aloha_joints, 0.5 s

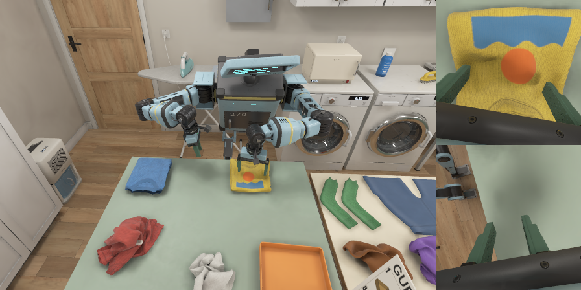R joints 114 61 -68 122 100 -94 -29, 433 -243 100, 1 21 -98, 100 0 1, 40. L joints 126 14 -91 91 93 -90 66, 506 14 51, 1 1 -100, -19 -98 -1, 110. Torso joints 344. Base. Camera 1343 -86 869, -78 -5 -62, -6 100 -1
[2.194, 0.248, -1.597, 1.586, 1.632, -1.566, 1.149, 1.00, 1.990, 1.070, -1.194, 2.128, 1.750, -1.635, -0.499, 0.37, 0.344, 0.000, 0.000, 0.000]

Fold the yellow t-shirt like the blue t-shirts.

[2.215, 0.255, -1.599, 1.580, 1.655, -1.567, 1.100, 1.00, 1.986, 1.067, -1.195, 2.123, 1.751, -1.633, -0.502, 0.37, 0.345, 0.000, 0.000, 0.000]
